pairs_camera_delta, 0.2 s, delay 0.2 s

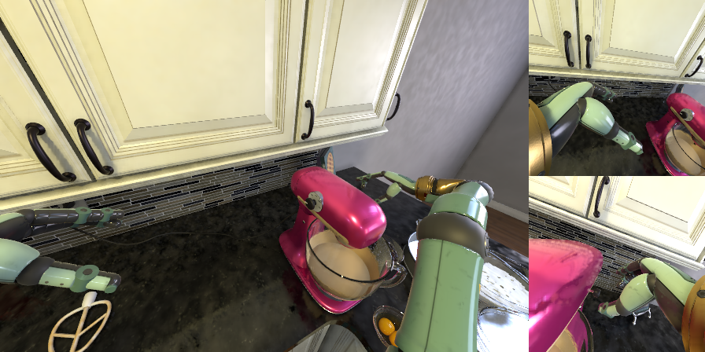R 308 48 524, -58 54 61, -20 -82 53, 53, tips 13 10 105, 18 88 105, 3 64 105. L -163 71 186, 69 27 67, 56 39 -73, 81, tips 13 10 103, 18 -89 104, 3 -89 105. Camera 632, 0 -85 -52

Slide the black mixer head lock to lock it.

R: position x=-18 y=+3 z=+36 rotation rx=-9.5 ry=-0.1 rz=+3.6 grip=-11 thumb thumb_x=+0 thumb_y=+4 thumb_z=+0 index index_x=+0 index_y=-13 index_z=+0 middle middle_x=+0 middle_y=-1 middle_z=+0 | L: position x=+1 y=+0 z=+0 rotation rx=-0.1 ry=+0.0 rz=+0.0
